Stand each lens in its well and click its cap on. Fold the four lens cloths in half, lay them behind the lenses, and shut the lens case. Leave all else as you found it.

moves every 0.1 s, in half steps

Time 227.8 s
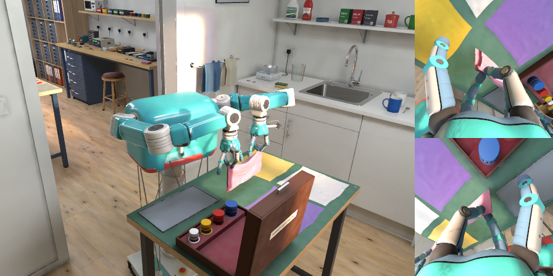C524 R529660555508599494425510566000t500494623i575500622m500507624r425500621e460620527 L563660594508599493575490434000t500510622i576500622m500496621r425500622e600618656

R500494500
hold
R500498502498500500500
hold
hold
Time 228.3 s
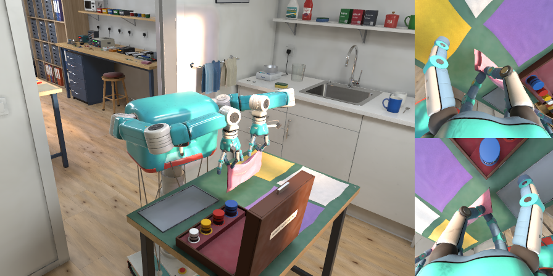C524 R529660555508599493425511566000t500494623i575500622m500507624r425500621e460620528 L563660593508599493575490434000t500510622i576500622m500496621r425500622e600618655

hold
hold
hold
hold
hold
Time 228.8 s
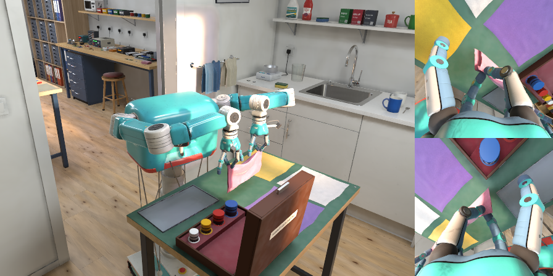C524 R529660555508599493425511566000t500494623i575500622m500507624r425500621e460620528 L563660593508599493575490434000t500510622i576500622m500496621r425500622e600618655

hold
hold
hold
hold
hold
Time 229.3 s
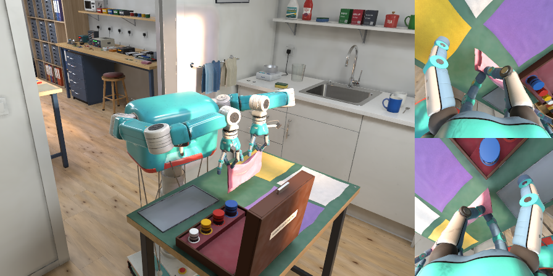C524 R529660555508599493425511566000t500494623i575500622m500507624r425500621e460620528 L563660593508599493575490434000t500510622i576500622m500496621r425500622e600618655

hold
hold
hold
hold
hold
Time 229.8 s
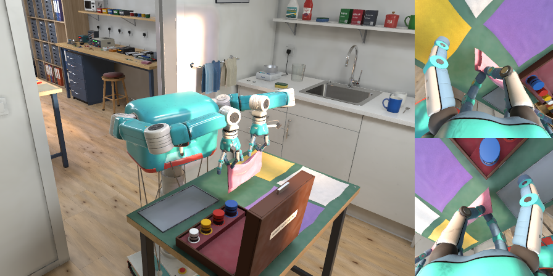C524 R529660555508599493425511566000t500494623i575500622m500507624r425500621e460620528 L563660593508599493575490434000t500510622i576500622m500496621r425500622e600618655

hold
hold
R497490487 L499488487499500498500
R497480470499500498500 L498480473497500497500
R497470454497500495500 L496472456497500495500
R496466446495500495500 L494466445495500495500
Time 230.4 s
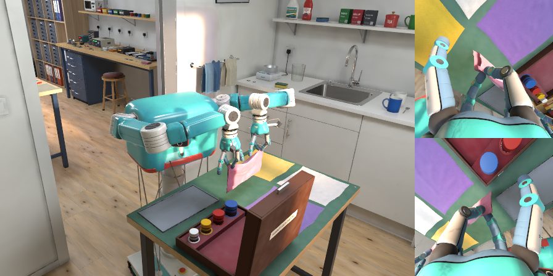C524 R528656547510599491426513565000t500494623i575500622m500507624r425500621e457619526 L563656586510599491574487434000t500510622i576500622m500496621r425500622e599617650

R495466441493500494500 L495466441495500495500
R495468441493500494500 L496468439495500495500
R495474441496500493500 L496474439494500492500
R496480439496500493500 L496480439494500492500
R494488437493500494500 L494486439493500494500
